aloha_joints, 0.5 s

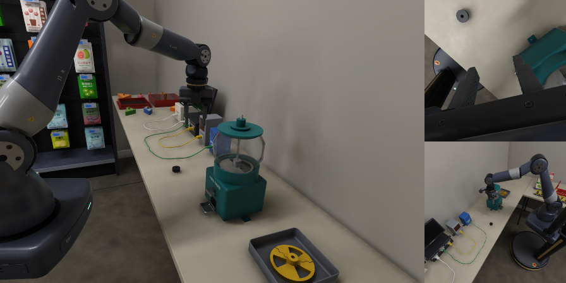R joints -40 41 64 0 74 -46, 467 345 247, 0 0 -100, 100 -6 0, 50. Torso joints 590. Camera 439 -480 518, 10 92 -39, 99 -9 5
[-0.700, 0.716, 1.125, 0.004, 1.299, -0.809, 0.46, 0.590]

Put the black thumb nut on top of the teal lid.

[-0.832, 0.850, 1.229, 0.008, 1.061, -0.994, 0.46, 0.590]
